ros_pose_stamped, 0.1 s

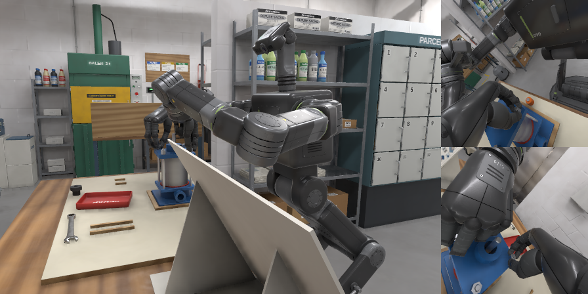R 476 -44 184, 8 5 -100, 86 51 9, 5, tips 14 37 123, 24 57 125, 6 57 124, -10 41 58, -22 41 53. L 395 45 186, -6 -9 -99, 55 83 -11, 3, tips 15 -37 125, 25 -56 126, 7 -56 125, -9 -40 58, -21 -39 53. Base. Camera 647 971 343, -35 -92 -16, -93 36 1
right_pose: {position: {x: 0.4765, y: -0.0435, z: 0.1844}, orientation: {x: 0.494, y: 0.868, z: 0.041, w: 0.024}}
right_gripper: {position: 0.0046}
right_thumb: {thumb_x: 0.0143, thumb_y: 0.0373, thumb_z: 0.1234}
right_index: {index_x: 0.0240, index_y: 0.0567, index_z: 0.1251}
right_middle: {middle_x: 0.0056, middle_y: 0.0570, middle_z: 0.1245}
right_ring: {ring_x: -0.0098, ring_y: 0.0408, ring_z: 0.0576}
right_little: {little_x: -0.0216, little_y: 0.0407, little_z: 0.0528}
left_pose: {position: {x: 0.3949, y: 0.0455, z: 0.1856}, orientation: {x: -0.286, y: -0.957, z: 0.050, w: 0.018}}
left_gripper: {position: 0.0034}
left_thumb: {thumb_x: 0.0151, thumb_y: -0.0374, thumb_z: 0.1246}
left_index: {index_x: 0.0252, index_y: -0.0561, index_z: 0.1262}
left_middle: {middle_x: 0.0066, middle_y: -0.0556, middle_z: 0.1255}
left_ring: {ring_x: -0.0093, ring_y: -0.0397, ring_z: 0.0582}
left_little: {little_x: -0.0208, little_y: -0.0392, little_z: 0.0527}
base: {forward: 0.0000, left: 0.0000, turn_left: 0.000}

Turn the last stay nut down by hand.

right_pose: {position: {x: 0.4774, y: -0.0437, z: 0.1842}, orientation: {x: 0.620, y: 0.783, z: 0.040, w: 0.034}}
right_gripper: {position: 0.0000}
right_thumb: {thumb_x: 0.0143, thumb_y: 0.0393, thumb_z: 0.1234}
right_index: {index_x: 0.0240, index_y: 0.0557, index_z: 0.1251}
right_middle: {middle_x: 0.0056, middle_y: 0.0560, middle_z: 0.1245}
right_ring: {ring_x: -0.0099, ring_y: 0.0410, ring_z: 0.0572}
right_little: {little_x: -0.0216, little_y: 0.0397, little_z: 0.0528}
left_pose: {position: {x: 0.3952, y: 0.0459, z: 0.1866}, orientation: {x: -0.429, y: -0.902, z: 0.049, w: 0.022}}
left_gripper: {position: 0.0000}
left_thumb: {thumb_x: 0.0151, thumb_y: -0.0394, thumb_z: 0.1236}
left_index: {index_x: 0.0242, index_y: -0.0541, index_z: 0.1252}
left_middle: {middle_x: 0.0066, middle_y: -0.0546, middle_z: 0.1245}
left_ring: {ring_x: -0.0093, ring_y: -0.0397, ring_z: 0.0592}
left_little: {little_x: -0.0208, little_y: -0.0392, little_z: 0.0537}
base: {forward: 0.0000, left: -0.0001, turn_left: 0.000}
